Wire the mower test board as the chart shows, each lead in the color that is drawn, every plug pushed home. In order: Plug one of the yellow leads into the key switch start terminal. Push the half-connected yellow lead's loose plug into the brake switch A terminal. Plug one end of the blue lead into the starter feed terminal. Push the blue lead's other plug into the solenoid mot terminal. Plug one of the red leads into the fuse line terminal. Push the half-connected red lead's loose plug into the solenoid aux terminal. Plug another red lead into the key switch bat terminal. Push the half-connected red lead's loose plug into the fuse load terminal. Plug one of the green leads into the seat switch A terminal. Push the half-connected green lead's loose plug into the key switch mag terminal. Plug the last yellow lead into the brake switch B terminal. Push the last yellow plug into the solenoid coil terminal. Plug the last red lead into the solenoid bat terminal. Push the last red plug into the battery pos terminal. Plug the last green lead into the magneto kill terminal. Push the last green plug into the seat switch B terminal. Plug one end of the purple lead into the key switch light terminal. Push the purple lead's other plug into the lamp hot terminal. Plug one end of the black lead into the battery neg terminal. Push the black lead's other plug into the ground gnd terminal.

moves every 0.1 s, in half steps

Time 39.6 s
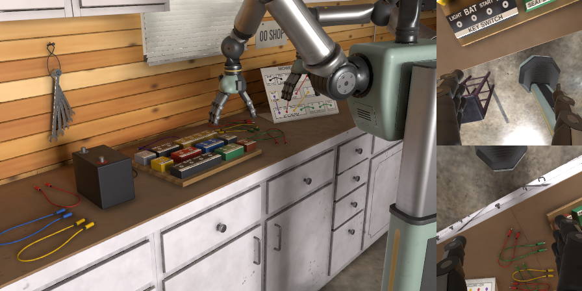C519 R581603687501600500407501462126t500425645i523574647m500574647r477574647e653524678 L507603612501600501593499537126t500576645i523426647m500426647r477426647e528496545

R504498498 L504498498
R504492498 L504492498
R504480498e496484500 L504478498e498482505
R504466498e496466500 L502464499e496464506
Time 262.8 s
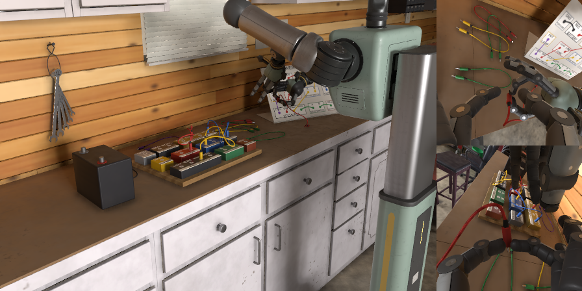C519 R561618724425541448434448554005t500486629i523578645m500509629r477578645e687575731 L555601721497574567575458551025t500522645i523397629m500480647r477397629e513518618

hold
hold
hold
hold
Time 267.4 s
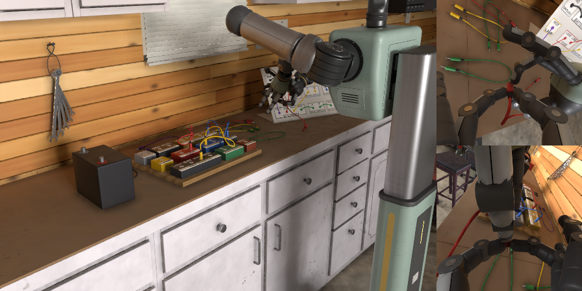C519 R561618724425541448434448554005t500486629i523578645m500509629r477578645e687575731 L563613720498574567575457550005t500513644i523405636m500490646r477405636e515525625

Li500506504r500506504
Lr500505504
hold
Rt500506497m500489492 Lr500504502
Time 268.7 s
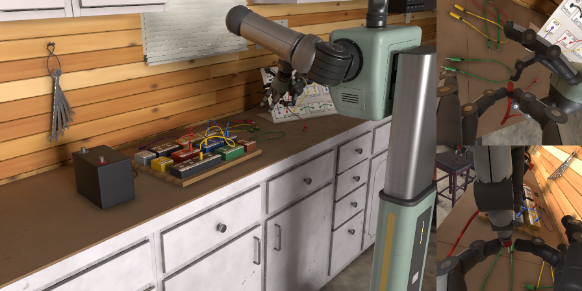C519 R561618724425541448434448554015t500481629i523581643m500514629r477581643e686575731 L563613720498574567575457550005t500513644i523416643m500490646r477417642e515525625

Ri500513491r500515490 Lr500506503
Ri500512491r500510492
Rm500501501r500507494
Ri500506495r500505496
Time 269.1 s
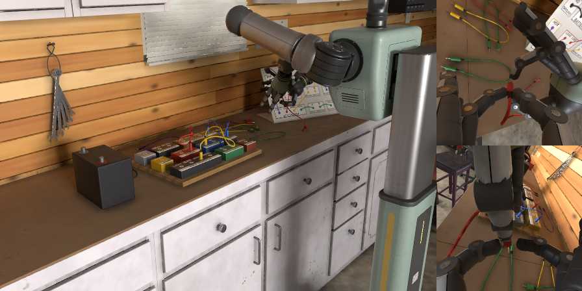C519 R561618724425541448434448554019t500480628i523600632m500517630r477599631e686575731 L563613720498574567575457550005t500513644i523416643m500490646r477422645e515525625

R501498497
R506496500
R510492504i500501499
R519484510
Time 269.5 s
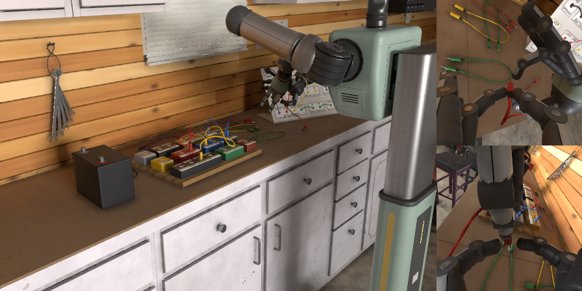C519 R562618725425541448434448554020t500480628i523602629m500518631r477603629e687574730 L563613720498574567575457550005t500513644i523416643m500490646r477422645e515525625

R530478516503500501500
R544478528508496503500
R557480539515490505500
R568492550525484509500
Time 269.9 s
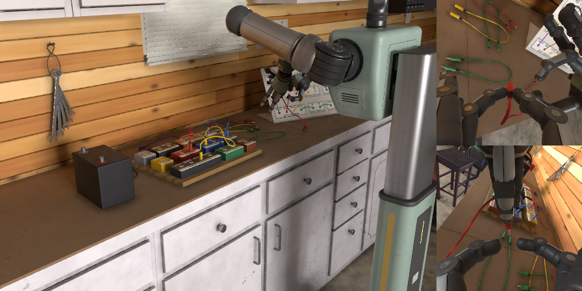C519 R571614732426543448433444549020t500480628i523602629m500518631r477603629e693570729 L563613720498574567575457550005t500513644i523416643m500490646r477422645e515525625

R574502559537478515500 L499500498
R575514562544474517500 L504502505
R572522561546470518500 L513504512e516502517
R567526557547468520500 L525508524e527508530
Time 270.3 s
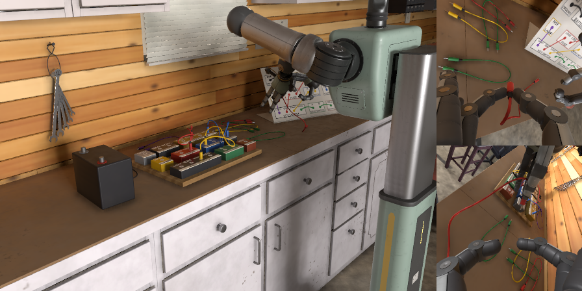C519 R588617746429549449436425516020t500480628i523602629m500518631r477603629e696564729 L564614722498574567575457550005t500513644i523416643m500490646r477422645e517525626

R561526553548466522500 L532512537e533518538
R555528551549464519500 L536514539e536522541
R552526548549464519500 L533514538e537518539
R546526544549462519500 L525510529
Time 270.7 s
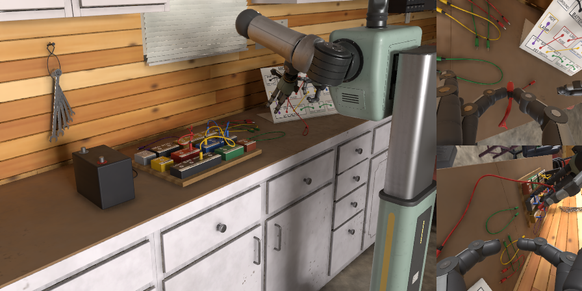C519 R601623758434556450451417472020t500480628i523602629m500518631r477603629e691561731 L571617731498574567575457550005t500513644i523416643m500490646r477422645e525529635

R543528541551458518500 L517504515
R540530540552456516500 L508500503
R535530538554452515500
R529530534555448514500
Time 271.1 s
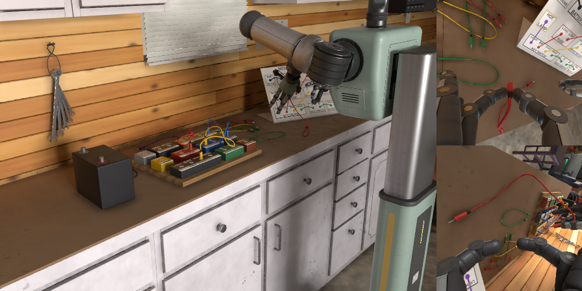C519 R610630768442566453479432430020t500480628i523602629m500518631r477603629e682556735 L574618734498574567575457550005t500513644i523416643m500491646r477422645e527530637

R523530530554446510500
R517530526554442506500e458472508
R511530521551440503500
R506530515549438499500
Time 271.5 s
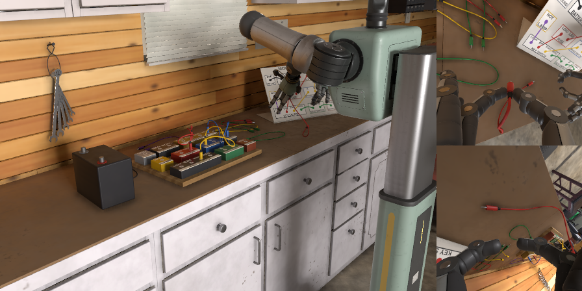C519 R614637775454579459513460409020t500480628i523602629m500518631r477603629e675551736 L574618734498574567575457550005t500513644i523416643m500490646r477422645e527530637

R497528510547440494500
R491526506546438490500e461488501
R486526503541436485500e450492503
R481528497537436479500e439498503
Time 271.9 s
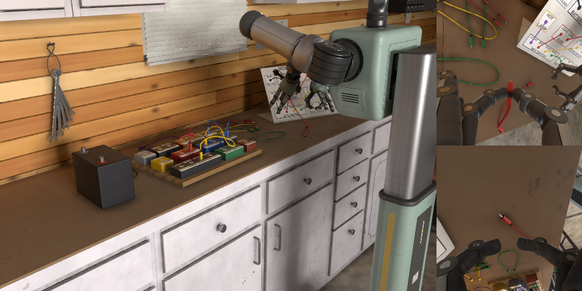C519 R614645778478594473560491420020t500480628i523602629m500518631r477603629e668547737 L574618734498574568575457550005t500513644i523416643m500491646r477422645e527530637

R475526493535436475500
R472522490529442475500
R474518489523452478500
R480512489517466482500e452510498
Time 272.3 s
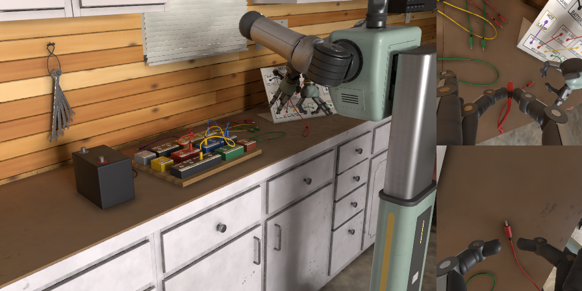C519 R609651777504599490587492452020t500480628i523602629m500518631r477603629e655545737 L573618734498574568575457550005t500513644i523416643m500490646r477422645e527530637

R487506490510480487500
R498504494504490494500
hold
hold
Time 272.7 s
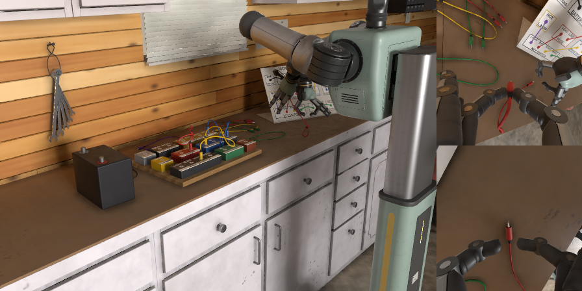C519 R607652777510599495591489461020t500480628i523602629m500518631r477603629e652547737 L574618734498574567575457550005t500513644i523416643m500490646r477422645e527530637

hold
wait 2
R500496496
R500496496
hold
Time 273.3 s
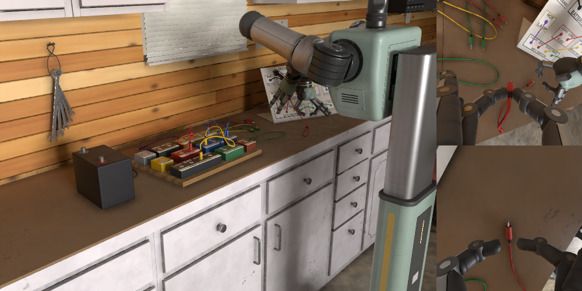C519 R607652777510599495591489461020t500480628i523602629m500518631r477603629e652546737 L574618734498574568575457550005t500513644i523416643m500490646r477422645e527530637

hold
R500504494
R501514493500502500500
R503528490
R503536490502502499500
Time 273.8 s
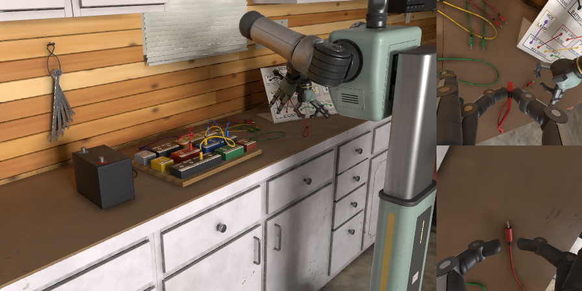C519 R608655776510599495591489460020t500480628i523602629m500518631r477603629e651548737 L574618734498574568575457550005t500513644i523416643m500490646r477422645e527530637

R503540490
R503540490500502500500
R501530493e492536501
R501520493t500502500m500498500
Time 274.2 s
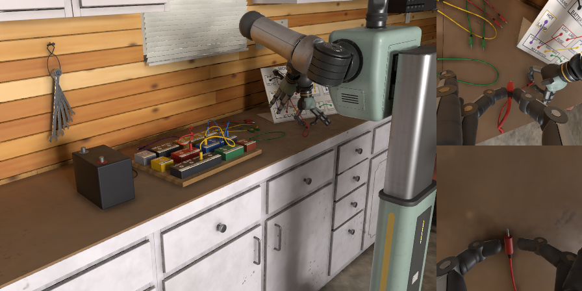C519 R608664775511599495590488459020t500480628i523602629m500518631r477603629e651554737 L574618734498574568575457550005t500513644i523416643m500490646r477422645e527530637

R502512495t500501500m500498499
R500506496t500504499i500498502m500494497r500497503
Rt500500501i500501500m500499500r500499500
Rt500502500i500499502m500497499r500498501
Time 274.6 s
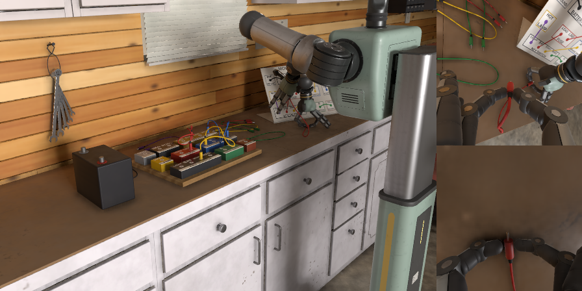C519 R608666774510599495590489459014t500482628i523602630m500514629r477602630e651556737 L574618733498574568575457550005t500513644i523416643m500490646r477422645e527530637

Rt500504499i500494505m500494498r500496503
Rt500507497i500494505m500489495r500496504
Rt500508496i500492506m500488494r500496503
R501498497t500508497i500495503m500490495r500496503
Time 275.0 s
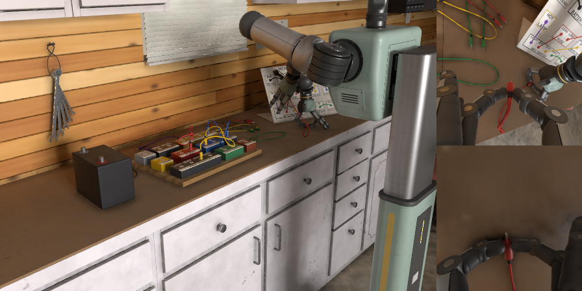C519 R608666774510599495590489459006t500486627i523593637m500509628r477594636e651556737 L574618734498574567575457550005t500513644i523416643m500490646r477422645e527530637

Ri500497502m500489495r500495503
Rt500508497r500495503
Ri500501499m500488494
Rt500508497m500487493r500495503
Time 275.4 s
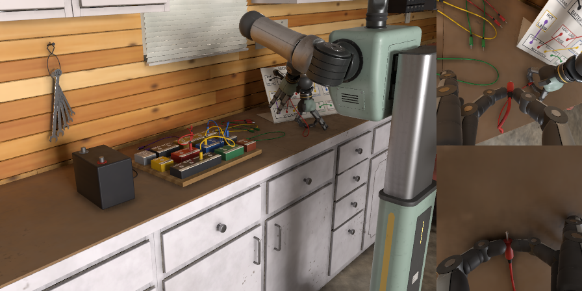C519 R608666774510599495590488459005t500487627i523586642m500510629r477588640e651556737 L574618733498574568575457550005t500513644i523416643m500490646r477422645e527530637

Rr500494503
R501498497 L498498496499498498500
R503492497t500508496m500487492r500495502 L490498487497492497500
R500482496501502502500r500495502 L476498473493482494500
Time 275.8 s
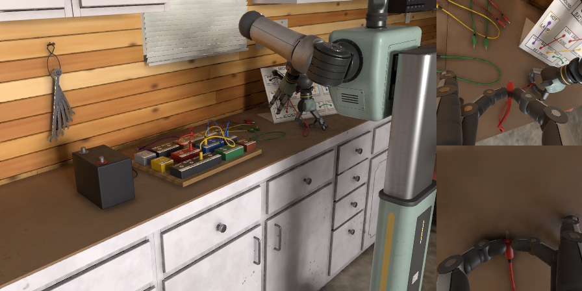C519 R608665774511599495590488459005t500487628i523584643m500510630r477582643e651556737 L572618732496575566572457554005t500513644i523416643m500491646r477422645e527530637

R496466491502502504500m500486491r500495502 L457498453488468492500
R489452485501500508500 L439496434485454489500
R471444471500502517500 L424496419482444488500
R452444457502502525500 L413498408480438489500e481486480
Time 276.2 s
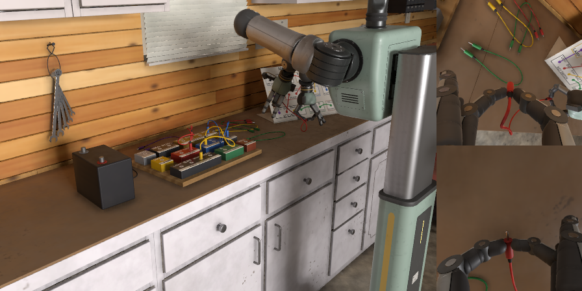C519 R603655770501600496590498457005t500487628i523584643m500510630r477578644e658551737 L557618717482583552544459580005t500513644i523416643m500490646r477422645e522528633

R433448441502504536500 L409500405481436490500e480486478
R416452431503504544500 L404500403482438492500e478484472
R406456424502504547500 L404500403483442494500e481468464
R403458421499504546500 L404500403485446495500e485452459
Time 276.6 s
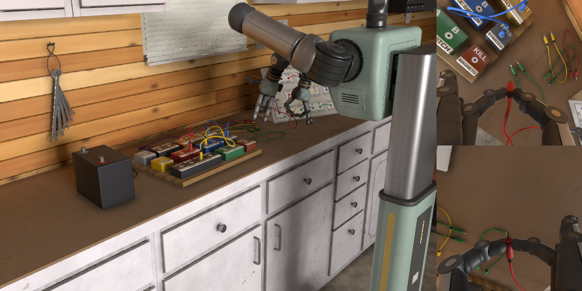C519 R584645756470595498585526455005t500487628i523584643m500510630r477578645e672550737 L537619697468590530502469595005t500513644i523416643m500491646r477422645e517523626

R400458418497504545500 L402500402489450494500e475462450
R400458420495504541500 L404500403490456491500
R398460419494502537500 L403500401489460489500
R398462420494500533500 L404500403491466489500e455492421
